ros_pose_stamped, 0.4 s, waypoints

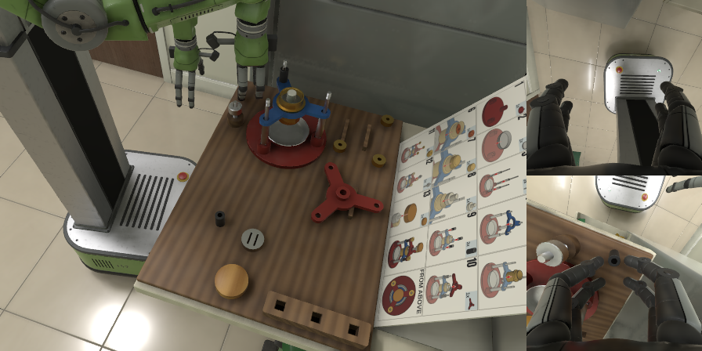R 409 -46 908, 0 0 -100, -21 98 0, 28, tips 18 -22 146, 18 22 146, -18 21 146, -18 -22 147. L 208 161 696, 0 0 -100, 0 -100 0, 126, tips 18 74 147, 18 -74 147, -18 -74 147, -18 74 147. Base. Camera 483 -732 1526, -2 58 -81, 99 11 6
right_pose: {position: {x: 0.4091, y: -0.0455, z: 0.9075}, orientation: {x: 0.103, y: -0.995, z: -0.001, w: 0.000}}
right_gripper: {position: 0.0275}
right_thumb: {thumb_x: 0.0181, thumb_y: -0.0217, thumb_z: 0.1463}
right_index: {index_x: 0.0184, index_y: 0.0218, index_z: 0.1463}
right_middle: {middle_x: -0.0184, middle_y: 0.0213, middle_z: 0.1464}
right_ring: {ring_x: -0.0184, ring_y: -0.0219, ring_z: 0.1466}
left_pose: {position: {x: 0.2079, y: 0.1611, z: 0.6959}, orientation: {x: 1.000, y: 0.000, z: -0.001, w: 0.000}}
left_gripper: {position: 0.1261}
left_thumb: {thumb_x: 0.0184, thumb_y: 0.0740, thumb_z: 0.1466}
left_index: {index_x: 0.0184, index_y: -0.0741, index_z: 0.1465}
left_middle: {middle_x: -0.0184, middle_y: -0.0740, middle_z: 0.1466}
left_ring: {ring_x: -0.0184, ring_y: 0.0741, ring_z: 0.1465}
base: {forward: 0.0000, left: 0.0000, turn_left: 0.000}

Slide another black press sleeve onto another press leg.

right_pose: {position: {x: 0.4091, y: -0.0455, z: 0.8995}, orientation: {x: 0.097, y: -0.995, z: -0.003, w: 0.000}}
right_gripper: {position: 0.0277}
right_thumb: {thumb_x: 0.0181, thumb_y: -0.0219, thumb_z: 0.1464}
right_index: {index_x: 0.0184, index_y: 0.0225, index_z: 0.1464}
right_middle: {middle_x: -0.0184, middle_y: 0.0208, middle_z: 0.1456}
right_ring: {ring_x: -0.0184, ring_y: -0.0220, ring_z: 0.1461}
left_pose: {position: {x: 0.2080, y: 0.1612, z: 0.6956}, orientation: {x: 1.000, y: 0.000, z: 0.000, w: 0.000}}
base: {forward: -0.0002, left: -0.0002, turn_left: 0.000}
